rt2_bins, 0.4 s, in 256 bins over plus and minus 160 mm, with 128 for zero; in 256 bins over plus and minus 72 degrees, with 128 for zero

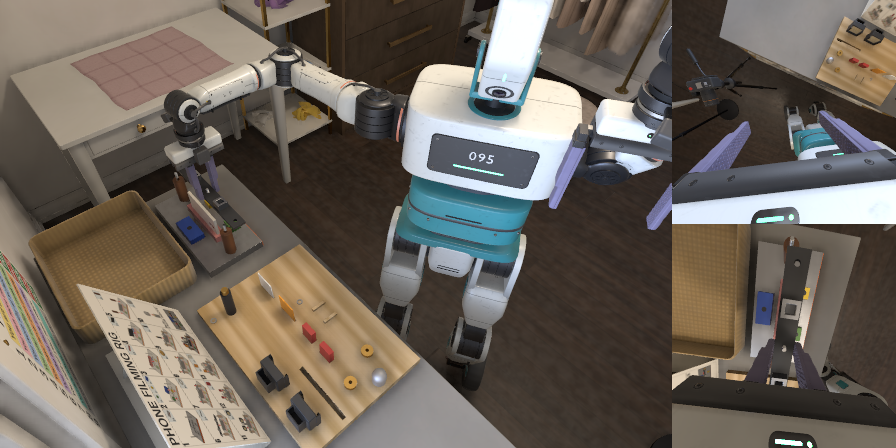R 174 -654 186, 0 1 -100, -86 52 0, 35. L 325 183 536, 0 0 -100, 0 -100 0, 128. Base. Camera 915 -40 1052, -63 -22 -75, -32 95 -1

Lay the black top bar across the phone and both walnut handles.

0 117 94 112 128 128 127 194 128 128 128 128 128 128 0 128 128 128
